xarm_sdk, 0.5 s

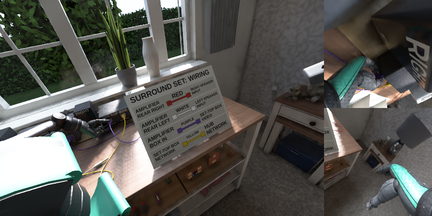R 535 -40 198, 0 1 -100, 100 0 0, 96, tips 15 -12 123, 21 106 124, 4 106 125, -13 107 122, -28 104 102. L 285 709 56, 97 -19 -13, 12 -7 99, 9, tips 16 -36 123, 24 -60 125, 6 -60 124, -10 -43 56, -22 -42 51. Base. Head 46 25. Camera 166 66 466, 52 65 -55, 70 -70 -16
right.set_servo_cartesian([535.0, -40.3, 197.7, 179.9, -0.3, 89.9])
right.set_gripper_position(850)
right.move_thumb(15.0, -12.0, 123.1)
right.move_index(21.1, 105.7, 124.2)
right.move_middle(4.0, 106.2, 125.3)
right.move_ring(-12.5, 106.7, 121.6)
right.move_little(-28.1, 104.4, 102.2)
left.set_servo_cartesian([285.0, 709.3, 56.5, 97.7, -2.7, 78.4])
left.set_gripper_position(80)
left.move_thumb(15.8, -36.0, 123.5)
left.move_index(23.7, -60.3, 125.1)
left.move_middle(6.1, -59.9, 124.1)
left.move_ring(-10.2, -43.1, 55.9)
left.move_little(-22.0, -41.8, 50.8)
base.move(0.0, 0.0, 0.0)
head.move(45.9, 24.7)

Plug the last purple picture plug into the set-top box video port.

right.set_servo_cartesian([535.1, -40.3, 197.6, 179.9, -0.3, 89.9])
right.move_thumb(14.9, -11.9, 123.1)
left.set_servo_cartesian([282.6, 709.7, 57.3, 97.6, -2.8, 78.4])
left.set_gripper_position(0)
left.move_thumb(17.1, -49.9, 118.6)
left.move_index(22.4, -51.7, 122.1)
left.move_middle(5.9, -53.7, 122.0)
left.move_ring(-10.8, -43.4, 55.6)
left.move_little(-21.6, -41.8, 50.7)
